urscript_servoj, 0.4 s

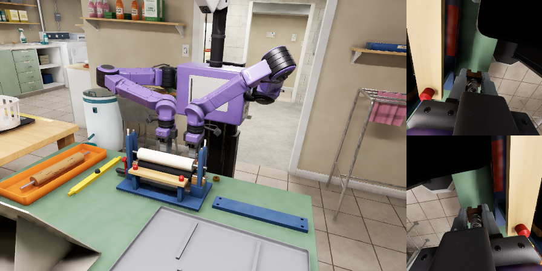R joints 96 42 75 129 -66 -94 21, 353 -94 78, 0 0 -100, 100 7 0, 31. L joints 125 16 52 123 -55 -60 18, 348 35 79, 0 0 -100, -100 -6 0, 31. Torso joints 723. Base. Camera 1193 381 586, -86 -32 -40, -37 93 6
servoj([1.6734, 0.7359, 1.3054, 2.2491, -1.1468, -1.6344, 0.3603]) # right
rq_move(171) # right
servoj([2.1873, 0.2776, 0.9036, 2.1498, -0.9575, -1.0477, 0.3191]) # left
rq_move(171) # left
set_torso([0.723])
set_base([0.000, 0.000, 0.0000])

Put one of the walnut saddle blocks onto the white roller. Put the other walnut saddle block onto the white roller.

servoj([1.8870, 0.7520, 1.4130, 2.1612, -0.7771, -1.8163, 0.3222]) # right
rq_move(184) # right
servoj([2.3579, 0.4153, 1.0260, 2.1004, -0.6114, -1.3261, 0.2040]) # left
rq_move(184) # left
set_base([0.000, 0.000, 0.0002])
